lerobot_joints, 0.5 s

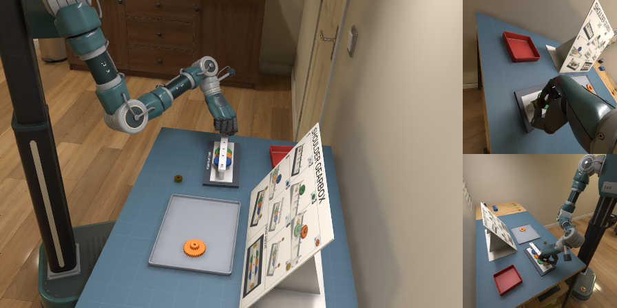R joints 16 11 -31 94 -20 -106 91, 497 -150 62, 0 0 -100, 36 -93 0, 11, tips 17 28 106, 18 64 108, 7 44 74, -10 40 65, -21 39 59. Torso joints 825. Base. Camera 85 -1275 801, 30 77 -57, 94 -32 7
{"j1.pos": 16.5, "j2.pos": 10.9, "j3.pos": -31.0, "j4.pos": 93.9, "j5.pos": -20.2, "j6.pos": -106.3, "j7.pos": 91.5, "grip.pos": 12, "thumb_x.pos": 17.1, "thumb_y.pos": 27.5, "thumb_z.pos": 106.2, "index_x.pos": 17.6, "index_y.pos": 64.1, "index_z.pos": 107.8, "middle_x.pos": 6.6, "middle_y.pos": 44.0, "middle_z.pos": 73.8, "ring_x.pos": -9.6, "ring_y.pos": 40.2, "ring_z.pos": 65.4, "little_x.pos": -21.4, "little_y.pos": 39.5, "little_z.pos": 59.0, "t1.pos": 825.5, "forward.pos": 0.0, "left.pos": 0.0, "turn_left.pos": 0.0}

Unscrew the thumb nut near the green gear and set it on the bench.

{"j1.pos": 14.5, "j2.pos": 16.5, "j3.pos": -33.4, "j4.pos": 99.1, "j5.pos": -15.5, "j6.pos": -98.5, "j7.pos": 81.9, "grip.pos": 0, "thumb_x.pos": 18.2, "thumb_y.pos": 38.4, "thumb_z.pos": 103.0, "index_x.pos": 19.8, "index_y.pos": 53.3, "index_z.pos": 103.4, "middle_x.pos": 6.6, "middle_y.pos": 44.0, "middle_z.pos": 68.5, "ring_x.pos": -9.6, "ring_y.pos": 40.2, "ring_z.pos": 60.1, "little_x.pos": -20.9, "little_y.pos": 39.5, "little_z.pos": 54.3, "t1.pos": 825.5, "forward.pos": 0.0, "left.pos": 0.0, "turn_left.pos": 0.0}
